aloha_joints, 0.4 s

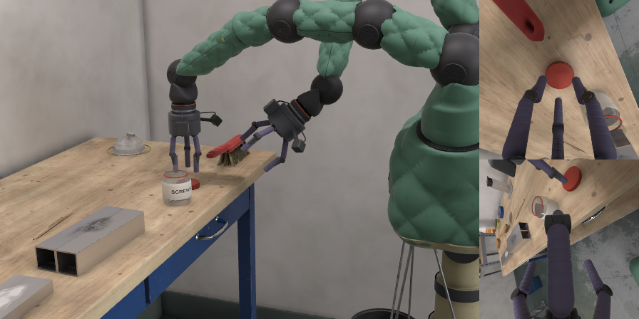R joints -35 31 46 96 34 -40 -2, 509 145 121, 71 29 -64, 3 -92 -39, 102. L joints -5 66 12 45 -23 60 97, 702 100 58, 0 0 -100, -98 18 0, 48. Torso joints 357. Camera -55 1645 580, 35 -89 -28, -93 -36 -2
[-0.082, 1.159, 0.212, 0.793, -0.405, 1.044, 1.690, 0.47, -0.606, 0.536, 0.799, 1.683, 0.600, -0.692, -0.031, 1.00, 0.357]

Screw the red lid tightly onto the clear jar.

[-0.066, 1.193, 0.245, 0.745, -0.407, 1.022, 2.280, 0.73, -0.606, 0.536, 0.800, 1.683, 0.599, -0.694, -0.030, 1.00, 0.357]
